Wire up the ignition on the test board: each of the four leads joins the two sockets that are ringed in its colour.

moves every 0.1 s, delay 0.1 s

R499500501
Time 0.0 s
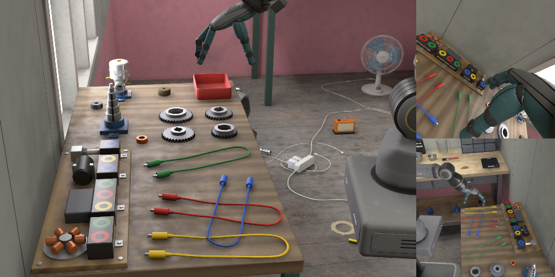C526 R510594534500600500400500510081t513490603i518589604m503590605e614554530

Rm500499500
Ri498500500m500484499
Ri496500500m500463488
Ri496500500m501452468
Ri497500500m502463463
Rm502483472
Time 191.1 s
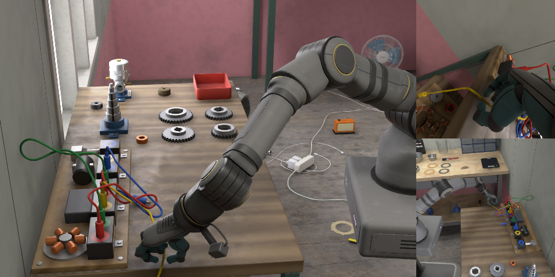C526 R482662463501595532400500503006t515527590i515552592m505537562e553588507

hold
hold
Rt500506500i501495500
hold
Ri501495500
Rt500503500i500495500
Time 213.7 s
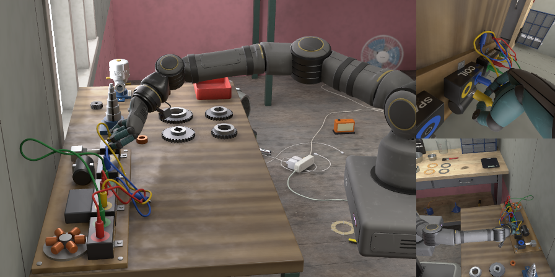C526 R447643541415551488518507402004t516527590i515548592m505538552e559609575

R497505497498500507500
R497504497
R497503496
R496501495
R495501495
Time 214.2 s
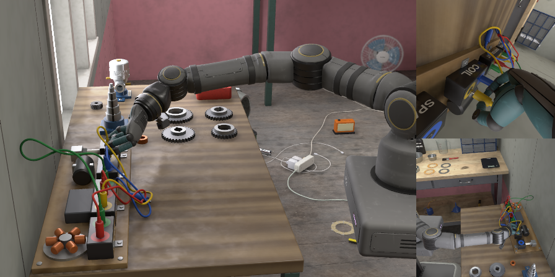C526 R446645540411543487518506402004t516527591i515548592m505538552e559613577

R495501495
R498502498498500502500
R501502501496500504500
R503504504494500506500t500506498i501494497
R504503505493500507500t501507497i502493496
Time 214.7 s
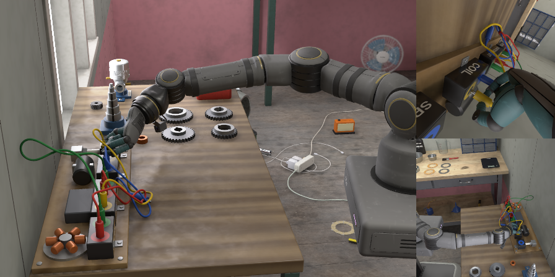C526 R444646539410541486518505402004t515526591i515547592m505538552e558615576

R503503505t501508497
R501502503497500503500t502509496i502491495
Rt502510496i501490494
hold
hold
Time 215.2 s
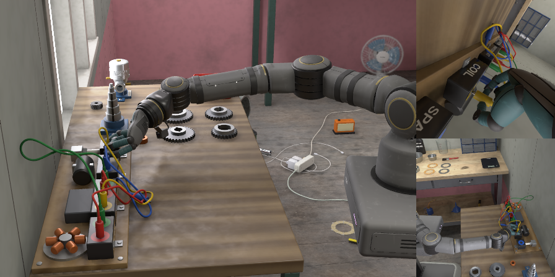C526 R445646539407534483518499402003t515527590i518547592m505538552e560619579

R500504502t502515493i501486490m500500501
R499505503499500500500t503517491i502483488
R499507503t503518491i502483488
R498507503498500500500
R499508502i504484489
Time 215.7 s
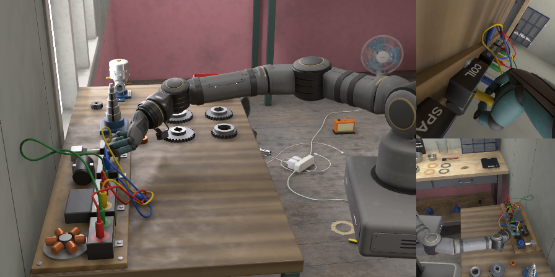C526 R445646540407533483517498402001t515529590i516546591m505538553e560620578

R499509502
hold
hold
hold
hold
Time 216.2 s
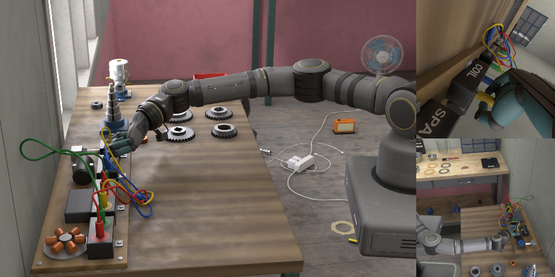C526 R445647540407533483517497402000t513529590i516546591m505538552e560621578

hold
R499506502501500495500
R498505502502500492500
R498506502501500493500
R499508502501500496500
R499510502
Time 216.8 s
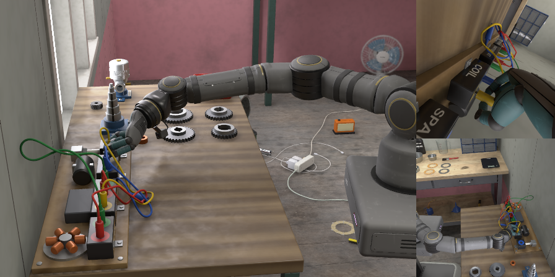C526 R445647540409538483517497402000t513529590i516546591m505538552e559619577

R499511502
hold
hold
hold
R499511503500500500500
R499512503499500501500
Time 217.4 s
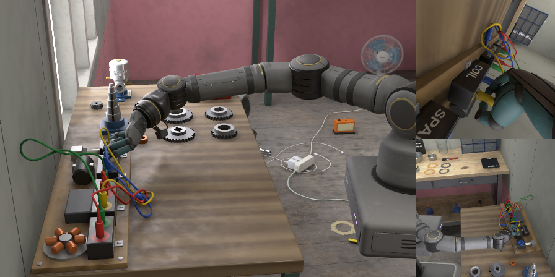C526 R445648540410540483517497402000t513529590i516547591m505538552e558618576

R499513503
R498513503t504516490
R499510503500500501500
hold
hold
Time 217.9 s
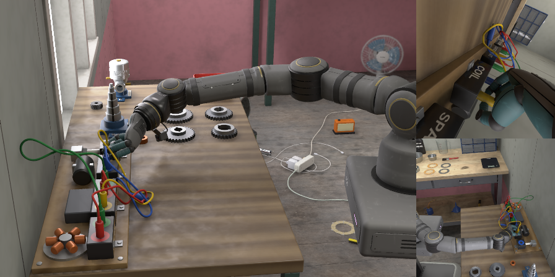C526 R444649539410539483517496402000t512530590i515547591m505539552e558620576

hold
R501504503
R502500503
R502498502
R503496502
hold
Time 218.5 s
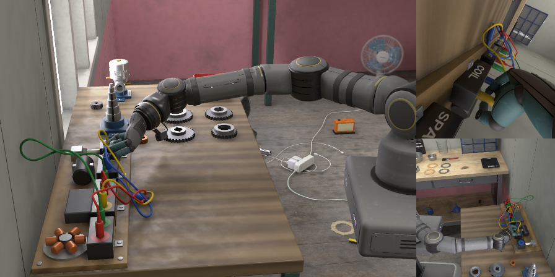C526 R444648540410539483517496402000t513530590i515547592m505538553e559619577

hold
hold
R501499500
hold
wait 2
R501499500
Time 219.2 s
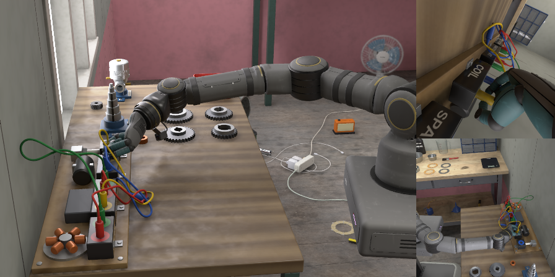C526 R444648540409539483517496402000t514530589i516546591m505538552e559619577

hold
hold
hold
Rt501511494i502488492
Rt501503498i501496498m500500501
Rt500499500i500501500m500500501
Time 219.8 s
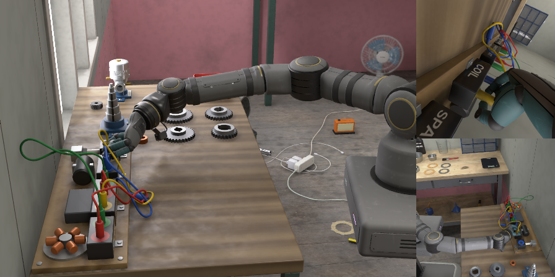C526 R444648539409539483517496402000t514530589i516546592m505538552e559619577

Rt500499500m500501500
Rt500499500i499501499m500500499
Rt500498499i499502499m500500499
Rt500495500i499506499m500499502
Rt500495500i499507499m500498506
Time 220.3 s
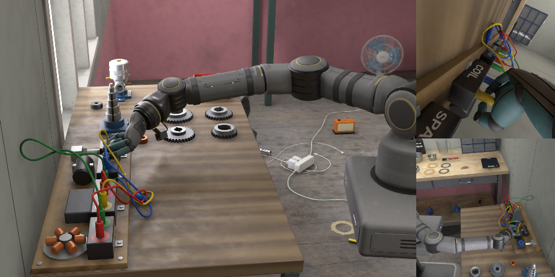C526 R444648539410539483517496402005t514526590i515549592m505538552e559619577

Rt501497501m500499507
Rt501501501i500502501m500499507
R502499501t501500501i500502501m500500505
R509496502i500502501m500500505
R519492504t500499500m500501504
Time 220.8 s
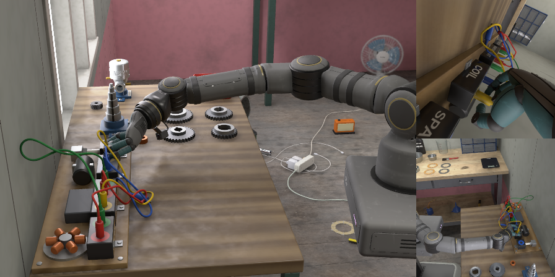C526 R445647540410539483517496402010t515523591i515555592m505536561e559619577

R528487504501500498500
R534485502501500496500t499498500i499501500m500501500
R536486496502501490500m500500499
R536489490502502485500
R536491483503503480500
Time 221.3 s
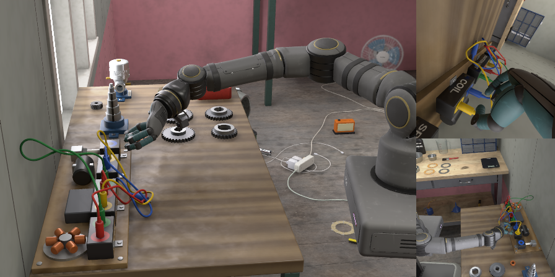C526 R458642540412545484516497401013t514521591i514557592m505537563e569612585

R535494477504504478500
R534497472504504477500
R531501469504504477500
R525505467504503478500
R518508467503503480500
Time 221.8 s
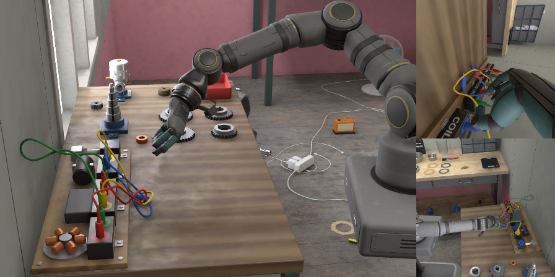C526 R474642529431572492509498400014t514521591i514557592m505537562e574590581

R509511472502502485500
R502511479502502490500
R499508488
hold
R500501499500500499500
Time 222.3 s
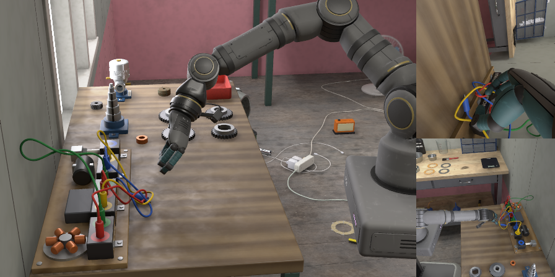C526 R477646519445584497506500400014t514521591i514557592m505537562e569583572

hold
hold
R494505497500503499500
R489510494500507497500
R484516490499512494500
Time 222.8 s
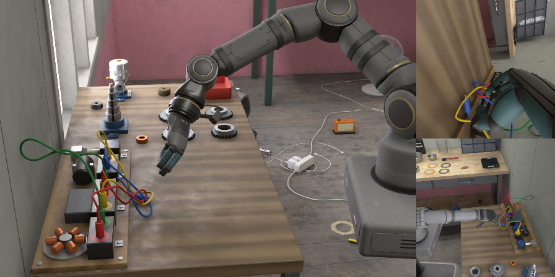C526 R476647519446584498504500400014t514521591i514557592m505537562e569583571

R482521489499516492500
R481522491499517492500
R483521493500515493500
R486521496500510495500
R489520498500506497500
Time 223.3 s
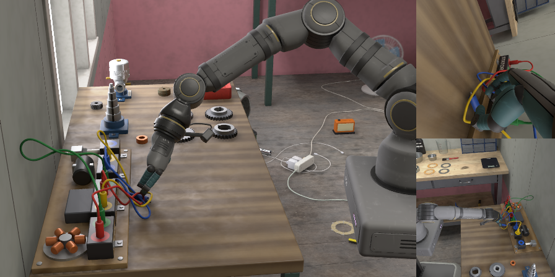C526 R469657515457590508482500402014t514521591i514557592m505537562e560584563

R491517500
R493512501
R496507501
hold
hold
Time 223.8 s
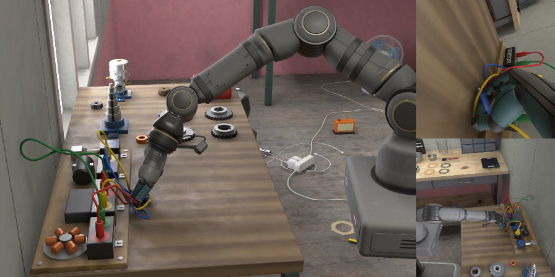C526 R466662515459591509478500402014t514521591i514557592m505537562e556588560

Rt501503500i501497500
Rt501505500i501495500
hold
Ri500495500
Rt500502500i500495500
Ri501495500
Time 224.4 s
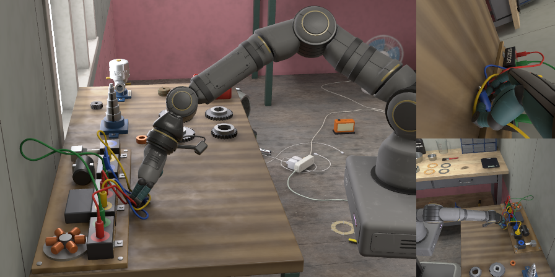C526 R466662514459591509478500402008t515525591i515554592m505537562e556588560

Rt500502500i501494500
Rt500498500
Rt500502498i501495497
Rt501507496i502492495m500500497
Rt501511495i502489494
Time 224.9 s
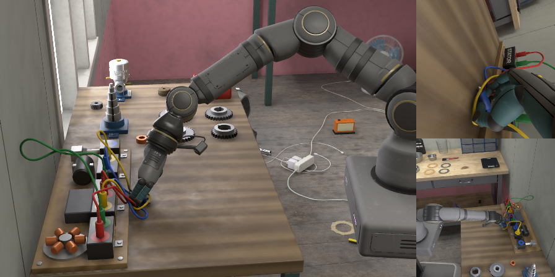C526 R466662514459591509478500402006t515525591i515550593m505537562e556588560

R501501501
Ri501491495m500500497
hold
Rt501509496i502491495m500500497
Rm500500497
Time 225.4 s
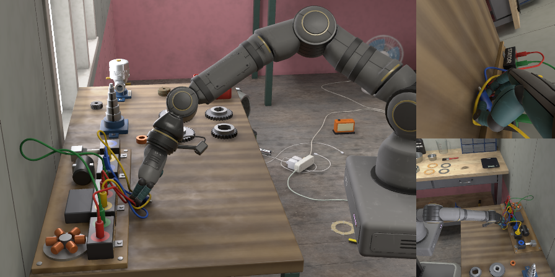C526 R466663514459591509478500402003t515528590i515549591m505537558e556588560

hold
hold
R499497501500499502500t501509496i501490495m500500498
R498492501501499505500
R497486501502498510500
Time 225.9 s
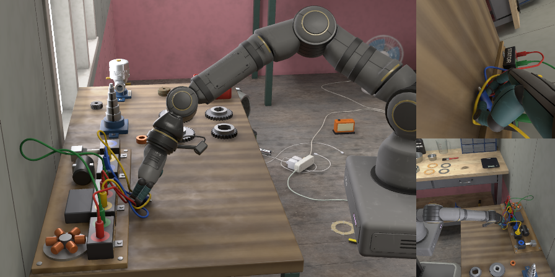C526 R466662515459591509478500402003t515528590i516549591m505537555e556588560

R498482501503498515500
R500481500504498517500
R501482500504498516500
R502483500502498511500
R503485500
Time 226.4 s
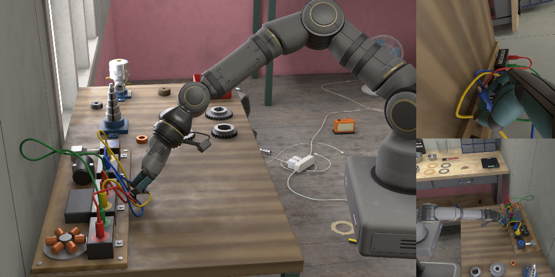C526 R464655515441580511481500402003t514528590i515548591m505537553e561584563

R503490500
hold
hold
hold
hold
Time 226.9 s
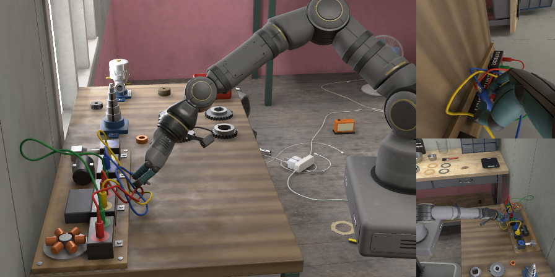C526 R465651515437577511482500402003t514528590i515548591m505537553e563582565

R507497501
R515495501
R524493500500499498500
R531495499500498495500
R538498498499497490500
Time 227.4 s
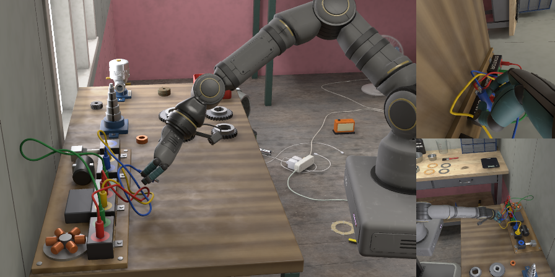C526 R471650515438577511483500402003t514528590i515548591m505537553e566580566

R542502496499495487500
R545506495498494484500
R545511495498493483500
R541515496498494483500
R536519496498494485500
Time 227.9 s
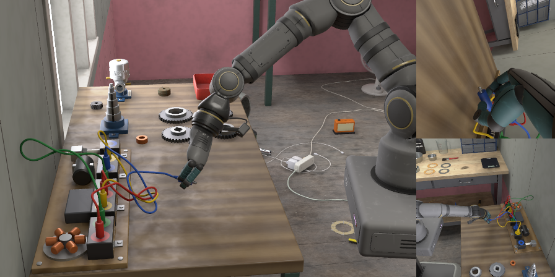C526 R490652513454589505491500400003t514528590i515548591m505537553e574575568

R527521498499496489500
R520522499
R512519500500499497500
R506515500
R502509500
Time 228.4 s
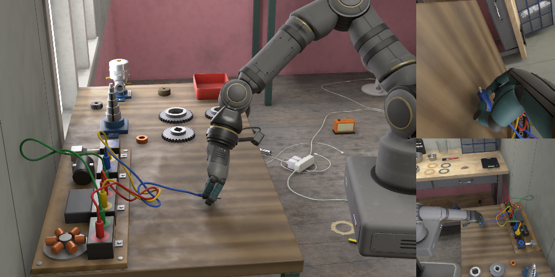C526 R501661512465594502495500400003t514528590i515548591m505537553e574576570

hold
hold
hold
Rt501507497i501493497m500501499
Rt500503499i500497499m500500499
Rt500499500i500501500m500499500
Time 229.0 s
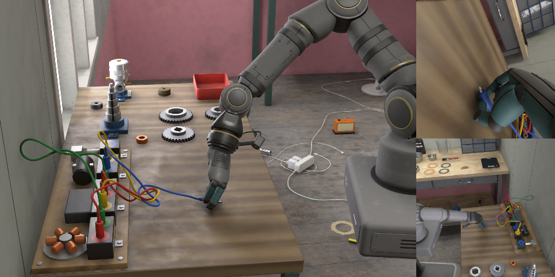C526 R501663511466594502495500400003t514528590i515548591m505537553e573577570

Rt500499500m500499501
Rt500498499i500502499
Rt500498499i500502499
Rt499495500i499506499m500500501
Rt500496501i499506500m500500505
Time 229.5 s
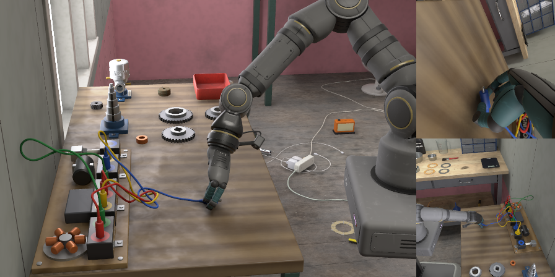C526 R501663511466594502495500400006t514525590i515551591m505536554e573577570

Rt500498501i499504501
Rt501501501m500500505
R500499501t500499500i500501500m500500504
R499495501500500496500t500499500m500500504
R498490501500500492500t500498500i500502500
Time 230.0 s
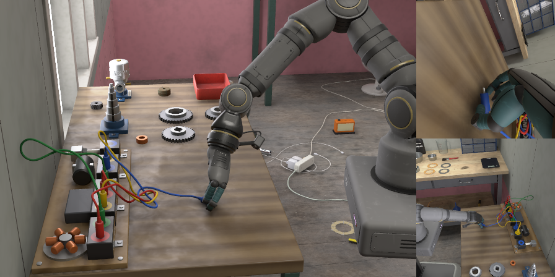C526 R501663511466594502495500400012t514522591i514557592m505536560e573577570

R497486500499500487500i500502500
R496485500499500483500
R495486500499500480500
R494486500499500478500
R493487501499500478500
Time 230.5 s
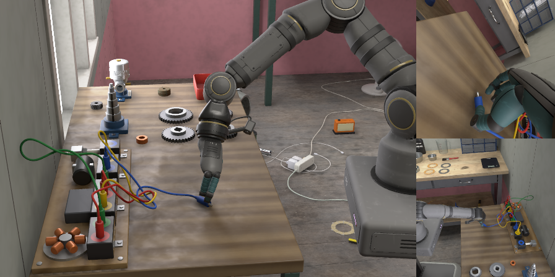C526 R500658511485599501495500400015t514520591i514559591m505536562e570577566

R491487501499500479500
R490488501499500479500
R489489500499500479500
R488491501499500478500
R487493501499499478500
